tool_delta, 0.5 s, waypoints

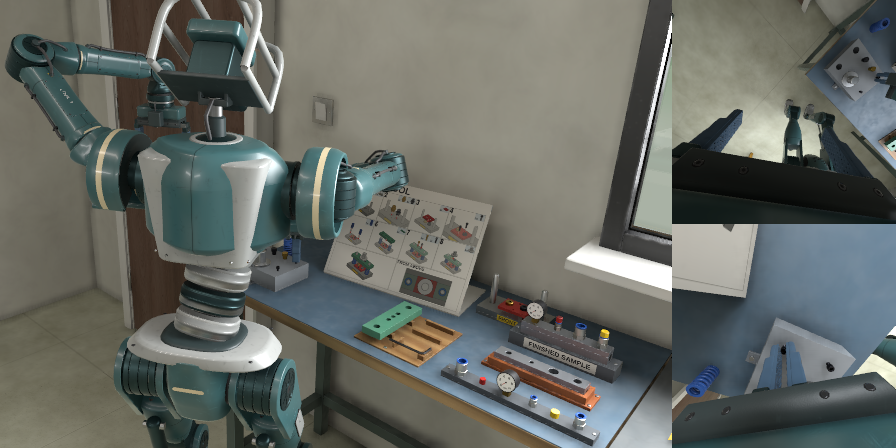R -77 733 1657, 0 100 0, -6 0 -100, 8. L -421 437 1606, 0 100 0, 98 0 -18, 110. Base. Camera 1597, 2 36 93, 100 -5 0

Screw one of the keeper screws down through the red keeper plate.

R526512467499500497492 B500500500
